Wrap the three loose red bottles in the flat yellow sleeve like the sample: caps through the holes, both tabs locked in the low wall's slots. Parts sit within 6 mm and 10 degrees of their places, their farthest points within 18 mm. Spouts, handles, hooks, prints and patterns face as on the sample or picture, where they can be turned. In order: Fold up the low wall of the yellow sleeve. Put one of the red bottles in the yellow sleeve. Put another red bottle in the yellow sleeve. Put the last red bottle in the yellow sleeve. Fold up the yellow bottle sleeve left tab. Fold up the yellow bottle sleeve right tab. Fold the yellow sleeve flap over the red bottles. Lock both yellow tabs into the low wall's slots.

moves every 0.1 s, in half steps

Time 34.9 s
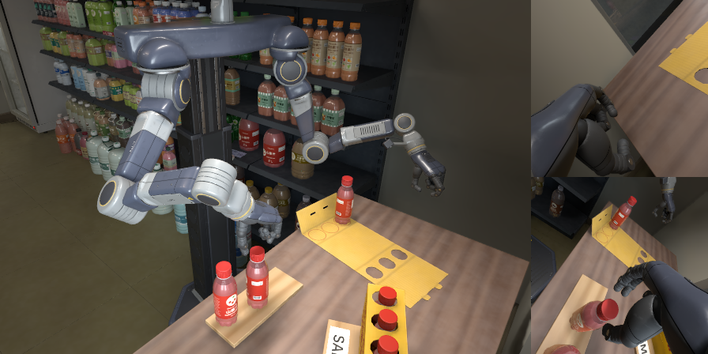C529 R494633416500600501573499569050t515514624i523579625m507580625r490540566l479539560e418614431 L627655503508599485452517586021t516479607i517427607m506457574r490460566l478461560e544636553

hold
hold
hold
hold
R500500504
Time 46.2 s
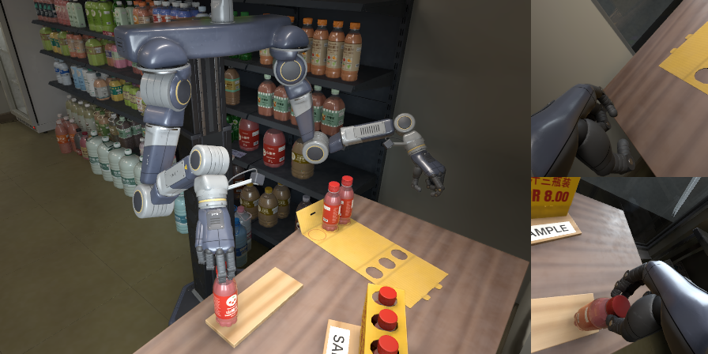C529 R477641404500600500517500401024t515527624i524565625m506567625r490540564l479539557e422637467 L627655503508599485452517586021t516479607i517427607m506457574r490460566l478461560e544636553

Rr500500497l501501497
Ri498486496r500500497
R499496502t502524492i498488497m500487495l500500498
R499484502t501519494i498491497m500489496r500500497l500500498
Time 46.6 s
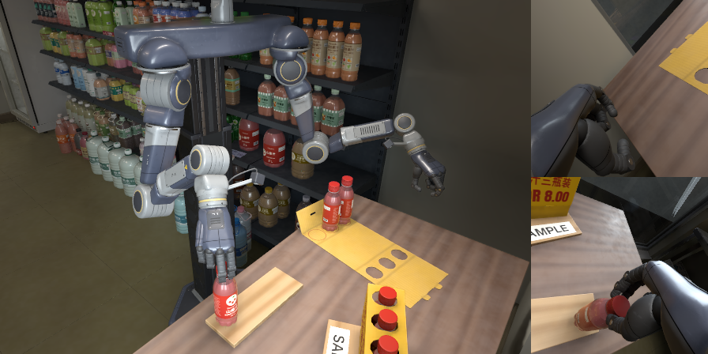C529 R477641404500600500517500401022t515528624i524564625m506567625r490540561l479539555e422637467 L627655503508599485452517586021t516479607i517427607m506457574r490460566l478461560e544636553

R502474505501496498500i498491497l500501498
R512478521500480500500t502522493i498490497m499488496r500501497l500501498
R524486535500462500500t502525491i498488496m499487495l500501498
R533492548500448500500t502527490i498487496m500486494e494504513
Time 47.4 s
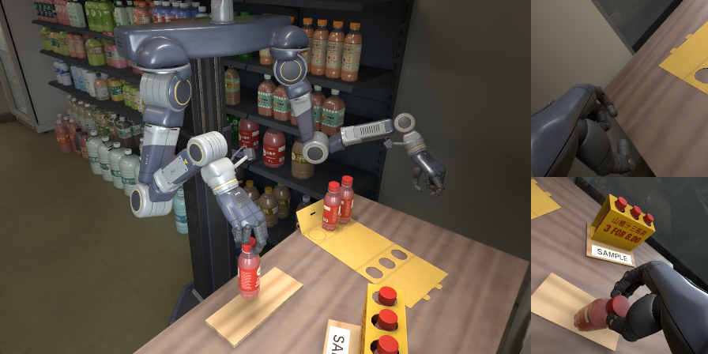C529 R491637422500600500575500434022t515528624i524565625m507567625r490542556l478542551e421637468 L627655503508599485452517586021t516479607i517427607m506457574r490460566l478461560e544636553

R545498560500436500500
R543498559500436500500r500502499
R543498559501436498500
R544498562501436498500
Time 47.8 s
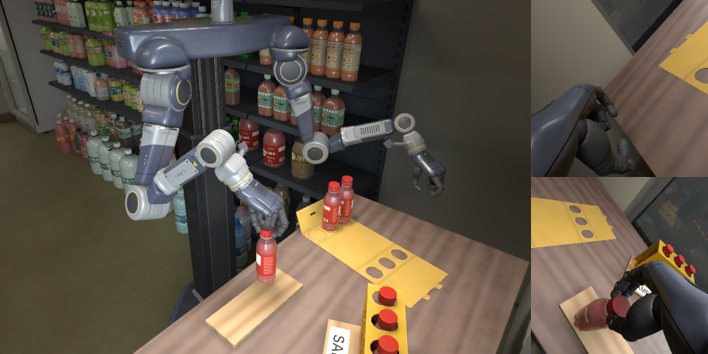C529 R501637435500600500598500478022t515528624i524565625m507567625r490543556l478542551e420635462 L627655503508599485452517586021t516479607i517427607m506457574r490460566l478461560e544636553

R544498562501436498500
R543496559502436501500
R543496559502436501500
R543498559501436498500e531468437
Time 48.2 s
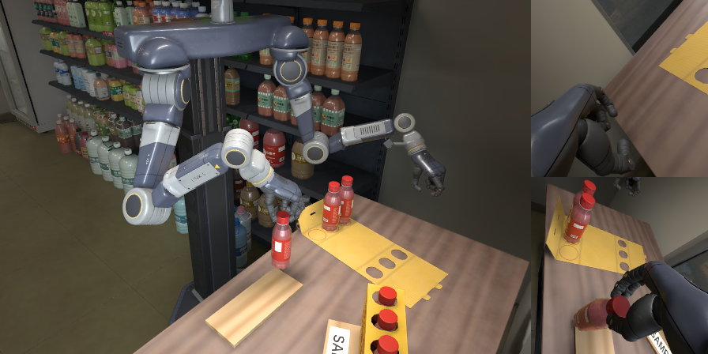C529 R511637449499600500596501528022t515528624i524565625m507567625r490543556l478542551e424630449 L627655503508599485452517586021t516479607i517427607m506457574r490460566l478461560e544636553

R545498560501436498500
R545498560501436498500
R543498559501436498500
R542498561500436500500
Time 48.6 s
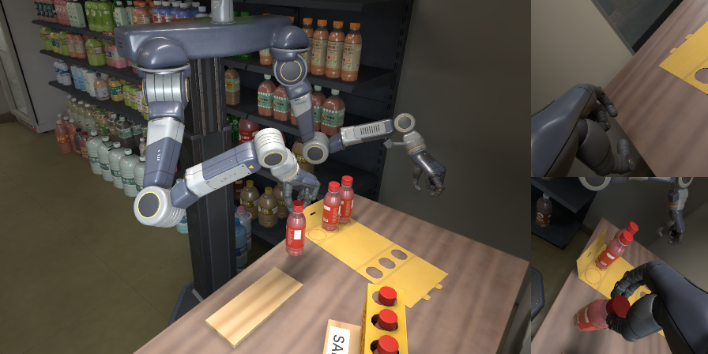C529 R521637462499600500571500570022t515528624i524565625m507567625r490543556l478542551e436623437 L627655503508599485452517586021t516479607i517427607m506457574r490460566l478461560e544636553

R544496562500436500500
R545498560501436498500
R543500559501438498500
R540504558501438498500
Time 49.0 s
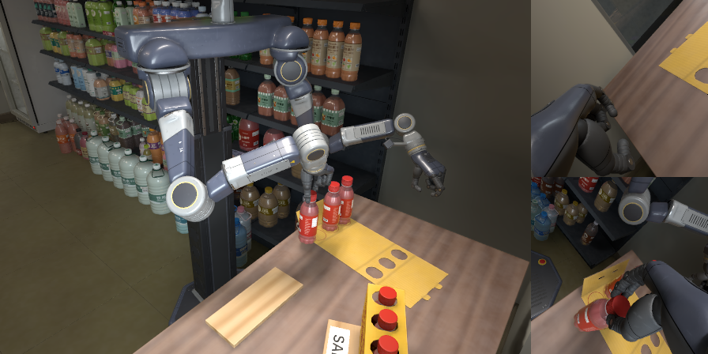C529 R531637475499600500530500595022t515528624i524565625m507567625r490543556l478542551e456614432 L628655503508599485452517586021t516479607i517427607m506457574r490460566l478461560e544636553

R538506557501440498500
R532508550500448500500e579464514
R526510540500456500500e565468517
R515508529501468498500
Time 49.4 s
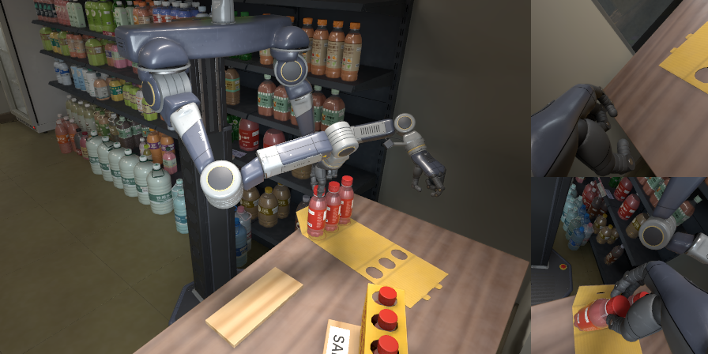C529 R539640485499600500492500600022t515528624i524564625m507567625r490543556l478542551e473607435 L628655503508599485452517586021t516479607i517427607m506457574r490460566l478461560e544637553

R509502519501480498500
R503500508
R497498501500498500500
R496498500
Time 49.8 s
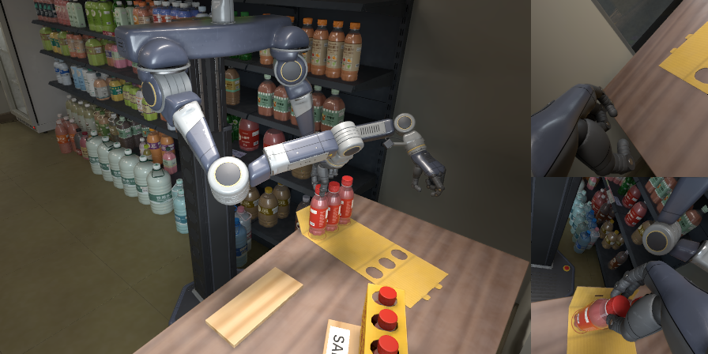C529 R540640487499600500486500599022t515528624i524564625m507567625r490543556l478542551e477605437 L627655503508599485452517586021t516479607i517427607m506457574r490460566l478461560e544637553

hold
hold
hold
hold
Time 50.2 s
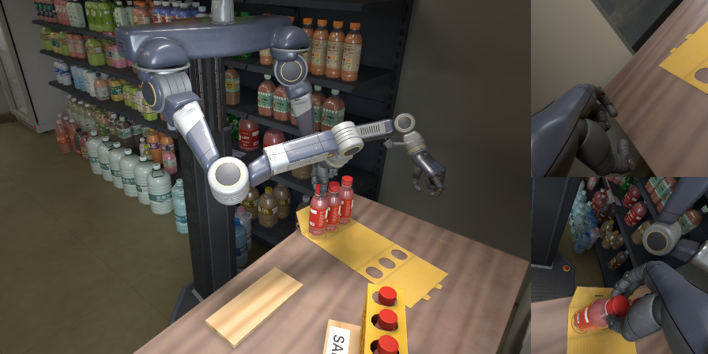C529 R540640487499600500486500599022t515528624i524564625m507567625r490543556l478542551e477605438 L628655503508599485452517586021t516479607i517427607m506457574r490460566l478461560e544637553

R495496498
hold
hold
R497498501
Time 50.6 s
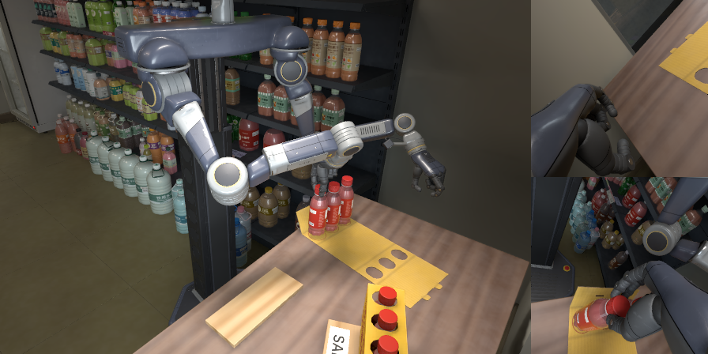C529 R539640487499600500486500599022t515528624i524564625m507567625r490543556l478542551e477606437 L628655503508599485452517586021t516479607i517427607m506457574r490460566l478461560e544637553

hold
R499502502500498500500
R503508503500494500500
R503512503500494500500
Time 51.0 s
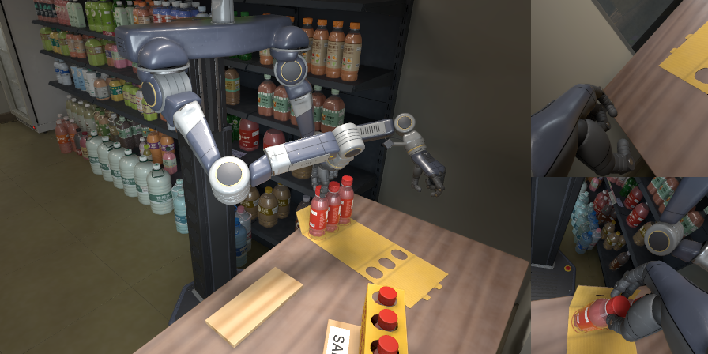C529 R540641487499600500484500599022t515528624i524564625m507567625r490543556l478542551e478605438 L628655503508599485452517586021t516479607i517427607m506457574r490460566l478461560e544637553

R502510501
R498506499
hold
hold
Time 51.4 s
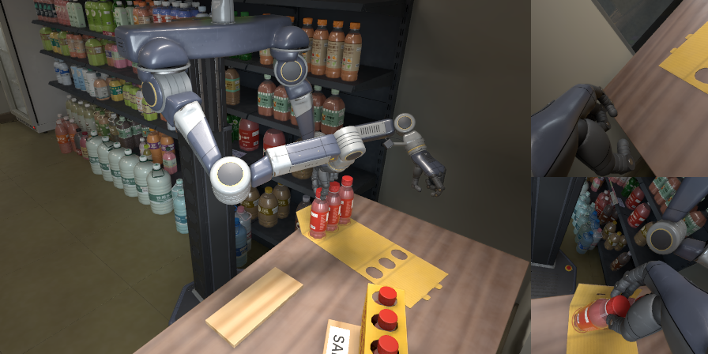C529 R540643487499600500483500598022t515528624i524564625m507567625r490543556l478542551e478606439 L628655503508599485452517586021t516479607i517427607m506457574r490460566l478461560e544637553

hold
R497500501t502520494i498490497m499489496
Rt501507498i499497499m500496499 L497498497
R497500501t500499500i500501500m500501500 L495502482502498501500
Rt500498500i500502500m500502500 L493506462505498502500
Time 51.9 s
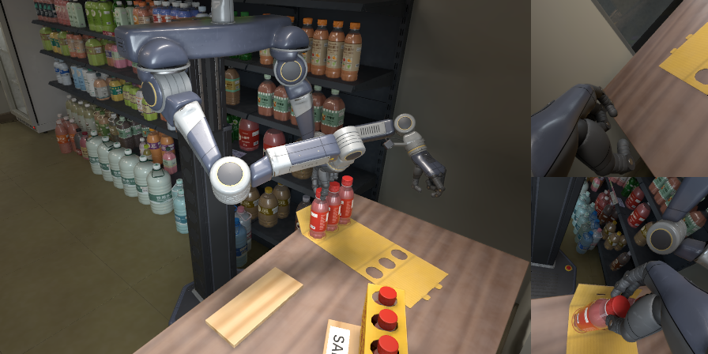C529 R540643487499600500483500599025t515526624i524566625m507567626r490543556l478542551e478606439 L627656501508599486452516586021t516479607i517427607m506457574r490460566l478461560e544636552

Rt500498500i500503500m500503500 L492510435508496506500
R497498501t500497500i500504500m500504500 L490514412510492507500
R497482501t500490500i500510500m500509500r500498504l501498502 L487518398514490508500
R498462499t500492500i500508500m500506500r500499503l501497503 L486516390516490509500
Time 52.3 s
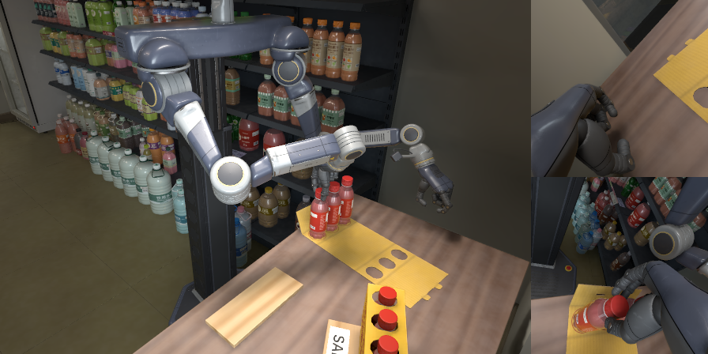C529 R540642487499600500483500599035t515522624i524571625m507573626r490543557l478541552e478605439 L626659484502600494447506584022t516479607i517427607m506457574r490460566l478461560e550634547

R505444489499512497500t500495500r500498507l500498505 L485516388514490508500
R516436479500528500500t500499500r500500504 L484520390514490508500
R537460453500546500500r500500502l500500503e492478479 L482524391514490508500
R553496432500558500500t500501500r500500502 L481528392514490508500
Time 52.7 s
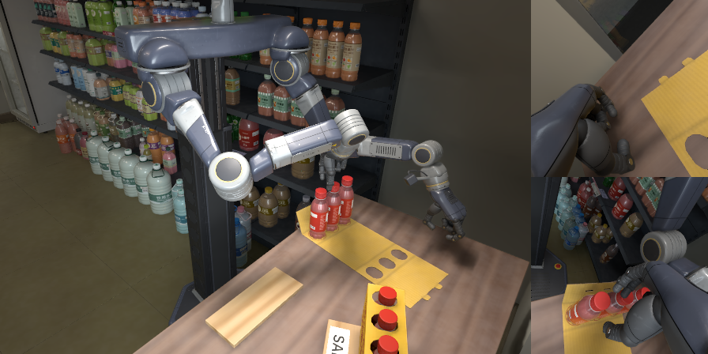C529 R545631482499600500503500600045t515517624i524577625m507576626r490541562l478539557e478601435 L623664459495600506441492580022t516479607i517427607m506457574r490460566l478461560e559627533

R555538428500564500500l501500502 L478536404513492506500
R547572440500564500500r500500502 L472544417507496503500
R533594458499564497500r500500502l501500502 L467552432503498503500
R522604471499564497500l500500501e455554512 L466552445501500503500
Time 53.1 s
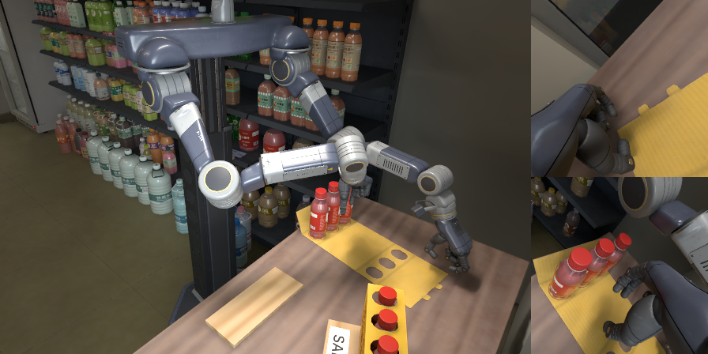C529 R556645468499600501550500587044t515517624i524577625m507576626r490541565l479539559e472608435 L617674440490599513438484577022t516479607i517427607m506457574r490460566l478461560e562618518

R515608482498564499500r500499501e454554519 L472542461502500501500
R508606488498560499500r500499501e457554527 L481528474
R502590495499550497500e463548527 L490512489
R500574500499540497500 L495502498
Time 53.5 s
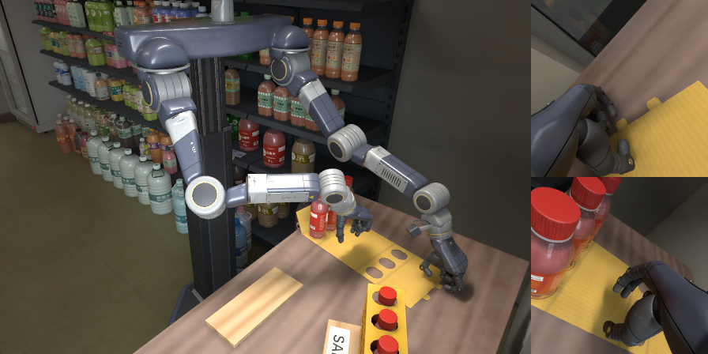C529 R559667464499600501582500557044t515517624i524577625m507576626r490540566l479539559e463619440 L613681433489598514438483577022t516479607i517427607m506457574r490460566l478461560e561614512

R499560502498524499500
R499550502
R499542502
R497534501
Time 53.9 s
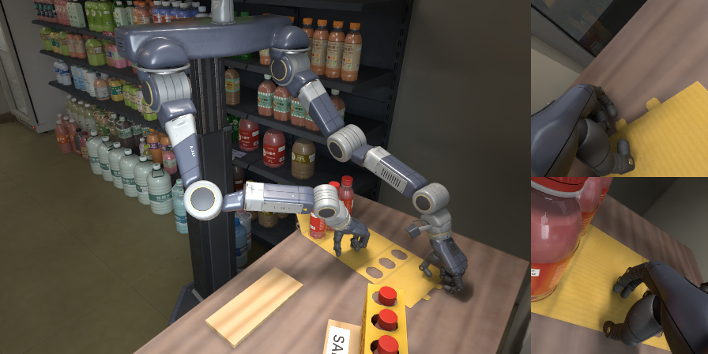C529 R559678464499600500588500548044t515517624i524577625m507576626r490540566l479539559e461623444 L613681433489599513438483577022t516479607i517427607m506457574r490460566l478461560e561614512

R497518501
Rt499501500
Ri499499500
hold
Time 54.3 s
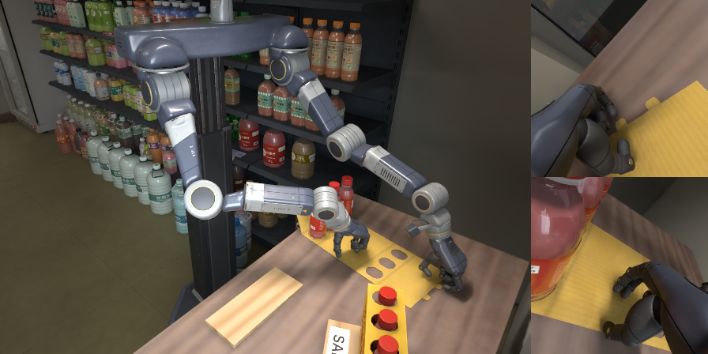C529 R560679464500600500588500548044t516517624i524577625m507576625r490540566l479539559e461623444 L613681434490599513438483577022t516479607i517427607m506457574r490460566l478461560e561614512

hold
Rt499501500m500502500 L499498502
Rt498502500 L498504504
L498512505
L497514507501500503500
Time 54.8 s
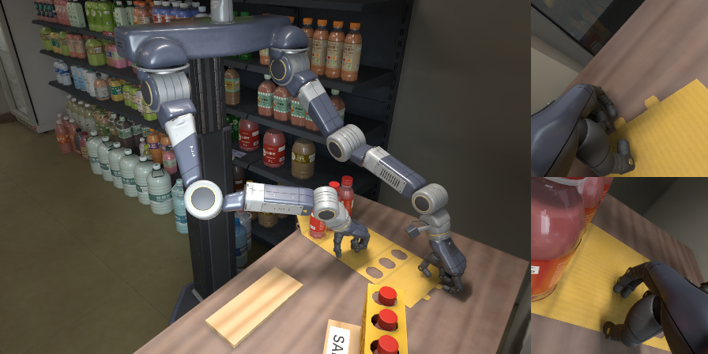C529 R560679465500600500588500548045t516516624i524576625m506576625r490540566l479539559e461623444 L613682434490599513438483577022t516479607i517427607m506457574r490460566l478461560e560614512

Rm499501501 L493508510
Rt498502501 L491500511
L491496509
Rm500501501 L494494508i500503500
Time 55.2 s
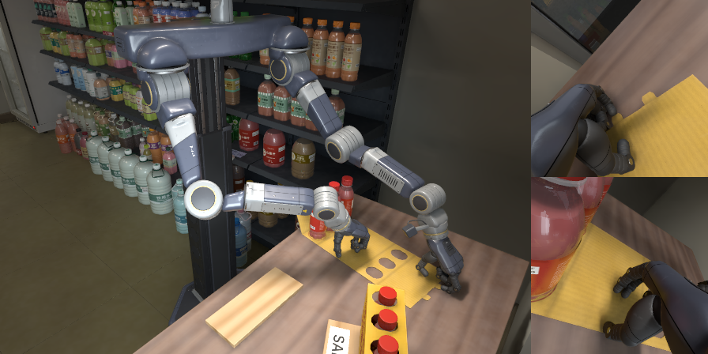C529 R560679465500600500588500548044t515517625i523576625m506577625r490540566l479539559e461623444 L612683435489598513439483577023t516479607i516424608m506457574r490460566l478461560e560616514

Rt498502500 L497494507
L493496510i501506499
L490498513i501507499
L488502517i501508498
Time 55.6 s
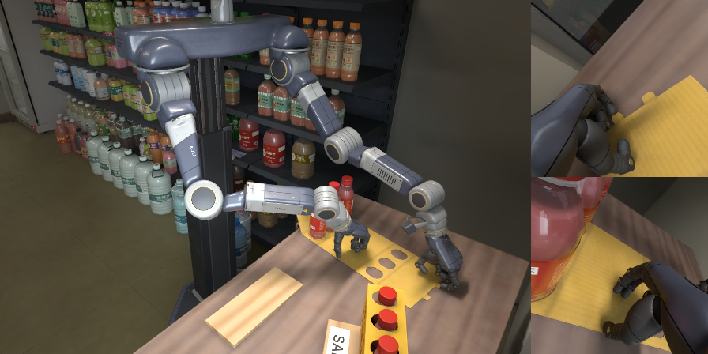C529 R560679465500600500588500548044t516517625i523576625m506577625r490540566l479539559e461623444 L611681436489599513439483577024t516479607i516423609m506457574r490460566l478461560e559618516

Rt497503500 L486506520i501509498
L486514520i501510498
L486520516i501506500
Rt497503499 L493512506i500501501
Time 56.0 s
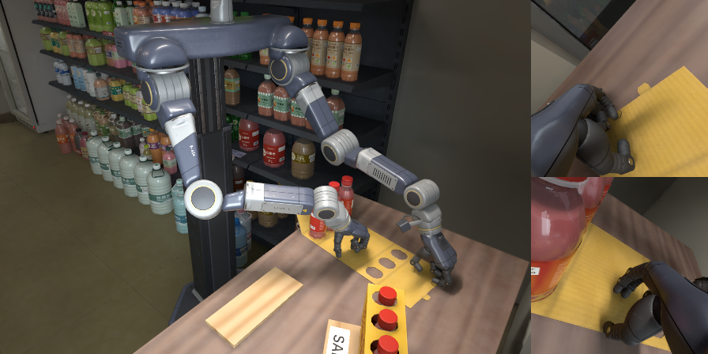C529 R560679465500600500588500548044t515517625i523576625m506577625r490540566l479539559e461623444 L609682439489598513438482577019t516479607i517432606m506457574r490460566l478461560e558621519

L498508504i500499501
L503496497
Ri501501500 L509482491i499497501
Rm501500501 L511478476i499496501
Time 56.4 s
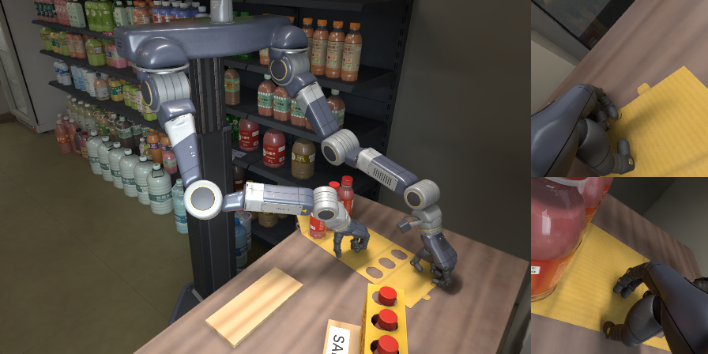C529 R560679465500600500588500548044t515517624i523576625m506577625r490540566l479539559e461623444 L609681439488598514438482577019t516479607i517432607m506457574r490460566l478461560e558620518

L506486463i499496501
L488496455
L467500452i500499500
Rt496504500 L457506459
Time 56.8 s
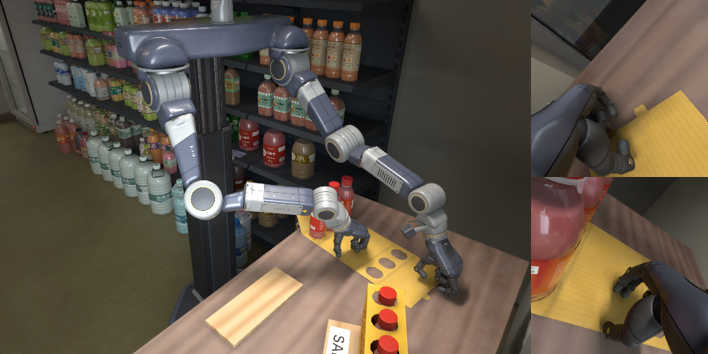C529 R560679464500600500588500548045t516516624i524576625m507576625r490540566l479539559e461623444 L607680429488598514439482577021t516479607i517428608m506457574r490460566l478461560e559614509

L461512469
Rt496504500 L474516484
Rt496504500 L487514494
L493510506
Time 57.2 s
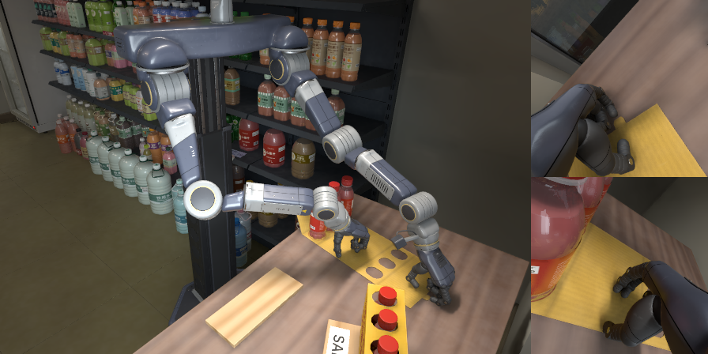C529 R560679464500600500588500548044t516517624i524576625m507577625r490540566l479539559e461623444 L601683425488598514438482577021t516479607i517428608m506457574r490460566l478461560e556613506

L492504512
L492500512
Rt495505499 L493498510
L496496509
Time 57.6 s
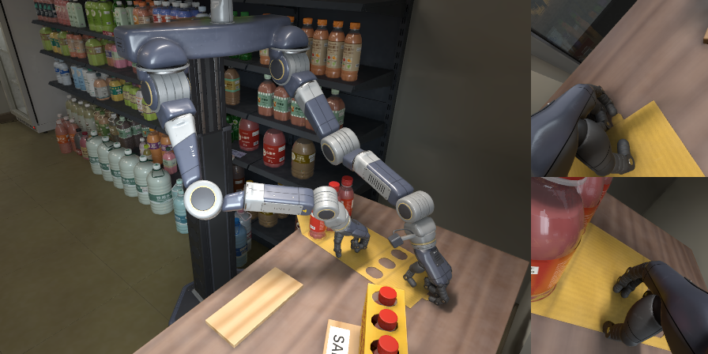C529 R560679464500600500588500548044t516517625i524576625m507577625r490540566l479539559e461623444 L600683426489598513438483577023t516479607i516424608m506457574r490460566l478461560e555616509

L496494509i500504499
Rm499500500 L493494510i500505499
Rt497503500 L492498514i500507499
L490502517i501507498
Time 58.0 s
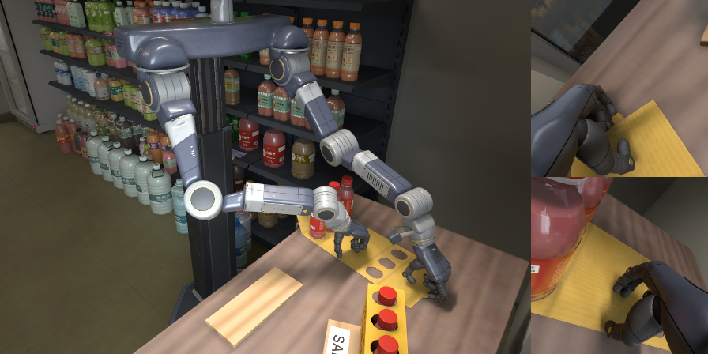C529 R560679464500600500588500548043t513519624i524577625m506577625r490540566l479539559e461623444 L599681427489599513438483577024t516479607i516423608m506457574r490460566l478461560e555617511

Rt498502500i499500500 L486508520i501508498
L486514520i501508499
Rt499501500m500499501 L489518515e501508512
L496510505
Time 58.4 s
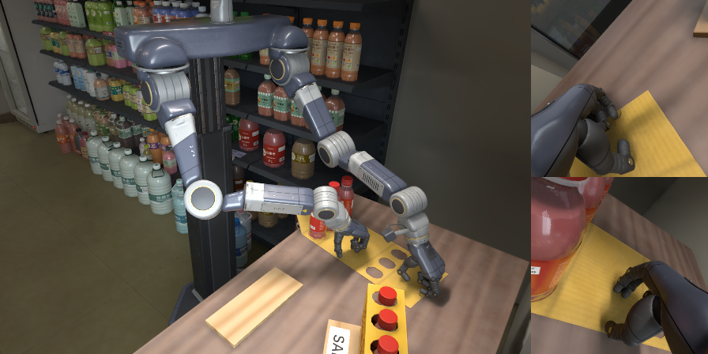C529 R560679465500600500588500548043t513519624i524576625m506577625r490540566l479539559e461623444 L597682430489598513438482577019t516479607i517432606m506457574r490460566l478461560e554620514

L499508502i500499501
Rt500501501 L503498497
L507482490i499497501
L516478485i499497501
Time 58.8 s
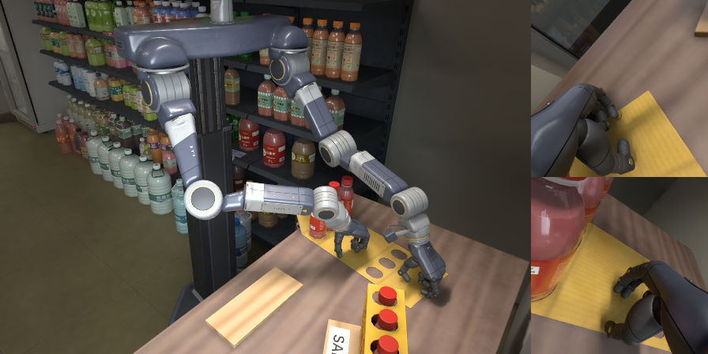C529 R560679465500600500588500548043t514519625i523577625m506576626r490540566l479539559e461623444 L598681429488598514438482577020t516479607i517431607m506457574r490460566l478461560e555619513

Rt501500500 L526486487i499497501
L527500499i500498500
L525512518
Rt501500500 L519514522
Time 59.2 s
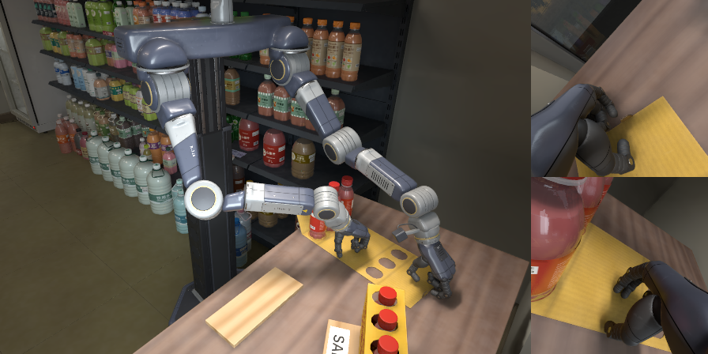C529 R560679464500600500588500548043t514518624i523577625m506576625r490540566l479539559e461623444 L603681429488598514439482577021t516479607i517428608m506457574r490460566l478461560e557616511

hold
Rt501500500m500501500 L501500503
Rt502500500
hold
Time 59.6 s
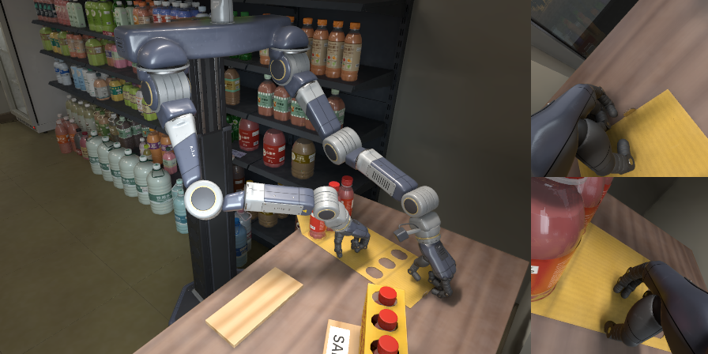C529 R560679464500600500588500548043t514518624i523577625m506576625r490540566l479539559e461623444 L604682430488598514439482577021t516479607i517428607m506457574r490460566l478461560e558616512

hold
Rt502499501 L499500502
hold
Ri501499501m500501501 L501500503
Rt502498501
hold
